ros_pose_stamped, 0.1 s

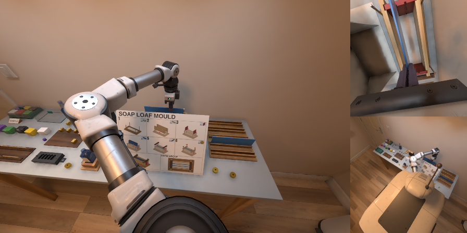R 790 84 1040, -1 1 -100, 100 -2 -1, 3. Base. Camera 253 8 1485, 73 7 -68, 10 -100 0
pose: {position: {x: 0.7897, y: 0.0837, z: 1.0400}, orientation: {x: -0.713, y: -0.702, z: 0.001, w: 0.006}}
gripper: {position: 0.0029}
base: {forward: 0.0000, left: 0.0000, turn_left: 0.000}

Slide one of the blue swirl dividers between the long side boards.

pose: {position: {x: 0.7895, y: 0.0833, z: 1.0300}, orientation: {x: -0.713, y: -0.701, z: 0.000, w: 0.006}}
gripper: {position: 0.0000}
base: {forward: 0.0000, left: -0.0001, turn_left: 0.000}
